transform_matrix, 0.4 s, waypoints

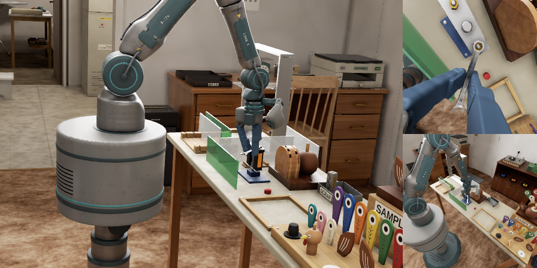R 418 -219 119, 2 -8 -100, 34 -94 8, 9. Base. Camera -861 -1468 658, 62 74 -26, 78 -63 7
matrix: 0.941 0.339 0.015 0.418 0.339 -0.937 -0.085 -0.219 -0.014 0.085 -0.996 0.119; gripper: 0.009
base: 0.000 0.000 0.000

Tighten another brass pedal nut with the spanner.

matrix: 0.999 0.053 -0.010 0.413 0.052 -0.996 -0.078 -0.203 -0.014 0.078 -0.997 0.120; gripper: 0.000
